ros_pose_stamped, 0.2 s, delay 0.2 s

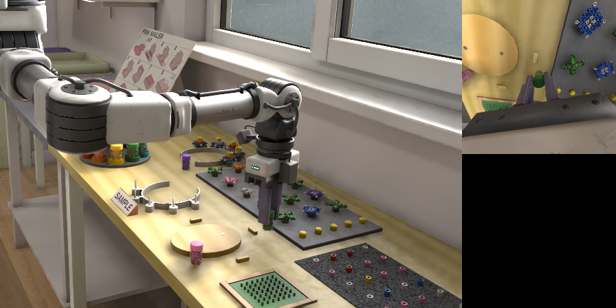R 679 -265 47, -1 -1 -100, 84 54 -2, 21. Base. Camera 255 -1178 488, 33 89 -31, 94 -33 5
pose: {position: {x: 0.6792, y: -0.2654, z: 0.0472}, orientation: {x: -0.478, y: -0.878, z: 0.010, w: 0.003}}
gripper: {position: 0.0212}
base: {forward: 0.0000, left: 0.0000, turn_left: 0.000}

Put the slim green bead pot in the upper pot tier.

pose: {position: {x: 0.6584, y: -0.2088, z: 0.0941}, orientation: {x: -0.450, y: -0.893, z: 0.008, w: 0.002}}
gripper: {position: 0.0162}
base: {forward: -0.0001, left: 0.0000, turn_left: 0.000}
